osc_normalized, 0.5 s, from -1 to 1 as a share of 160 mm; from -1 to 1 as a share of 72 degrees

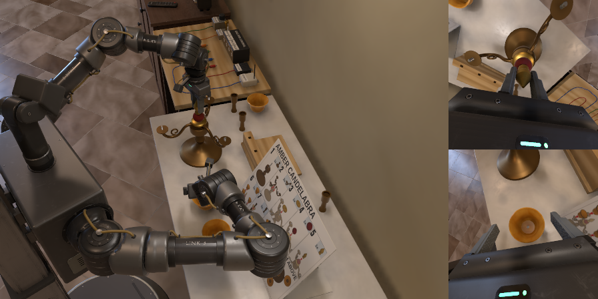R 465 -100 107, 32 56 -76, 86 -51 -1, 108. L 613 131 234, 0 -1 -100, 5 100 -1, 28. Base. Camera -23 -842 1215, 42 55 -72, 79 -62 -1

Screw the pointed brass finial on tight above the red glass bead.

[0.000, 0.000, 0.000, 0.000, 0.000, 0.000, -0.96, 0.002, 0.001, -0.001, -0.001, 0.000, -0.775, 0.99, 0.000, 0.000, 0.000]
